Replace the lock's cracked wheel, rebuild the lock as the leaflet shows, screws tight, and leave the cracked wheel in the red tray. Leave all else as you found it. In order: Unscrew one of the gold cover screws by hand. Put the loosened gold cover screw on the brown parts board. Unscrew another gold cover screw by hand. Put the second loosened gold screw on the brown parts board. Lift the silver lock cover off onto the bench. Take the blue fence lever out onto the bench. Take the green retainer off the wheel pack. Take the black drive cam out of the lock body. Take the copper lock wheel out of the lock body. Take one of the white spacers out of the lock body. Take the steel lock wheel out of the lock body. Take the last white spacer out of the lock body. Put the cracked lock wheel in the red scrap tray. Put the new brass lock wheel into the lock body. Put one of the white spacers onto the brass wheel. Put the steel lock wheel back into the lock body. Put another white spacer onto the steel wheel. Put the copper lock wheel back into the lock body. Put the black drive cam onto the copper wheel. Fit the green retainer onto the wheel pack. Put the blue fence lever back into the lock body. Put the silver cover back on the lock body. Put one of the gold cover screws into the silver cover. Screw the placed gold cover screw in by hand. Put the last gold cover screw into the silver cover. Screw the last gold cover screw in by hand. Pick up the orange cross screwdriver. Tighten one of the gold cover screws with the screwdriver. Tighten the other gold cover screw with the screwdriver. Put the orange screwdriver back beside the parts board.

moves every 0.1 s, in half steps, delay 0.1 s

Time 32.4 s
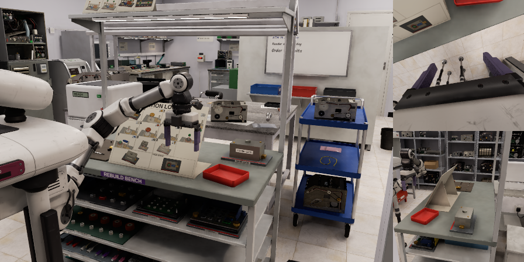C514 R489589535500600500586500448110e410572553

hold
R500498500
R500490500e500490500
R500482500e500480500
R500474500e500472500
R500466500e500466500
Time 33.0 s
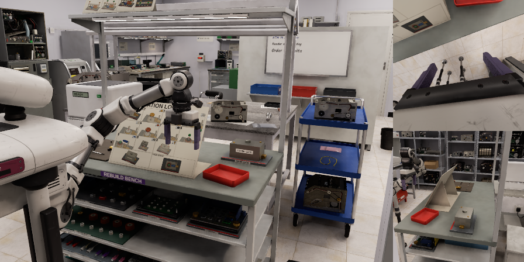C514 R489586535500600500586500448110e410570553

R500456500e501460498
R500450500e503456497
R500452500e501456498
R500456500e500456500
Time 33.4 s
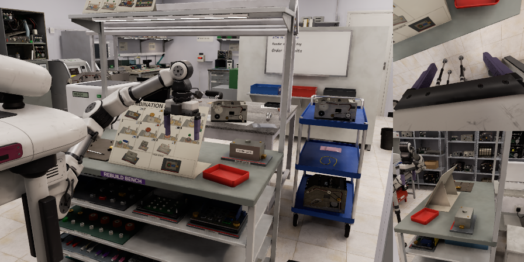C514 R489577535500600500586500448110e411562553

R500456500e500456500
R500456500e500458500
R500458500e500458500
R500462500e500460500
